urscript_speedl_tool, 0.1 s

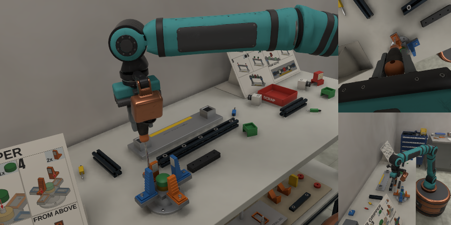R -108 401 704, 0 100 0, 94 0 34, 31. Camera 620, -4 47 88, 100 9 0

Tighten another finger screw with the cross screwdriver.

speedl(in_tool([0.000, 0.000, 0.000, 0.00, 0.00, 0.00]), a=5)
rq_move(204)
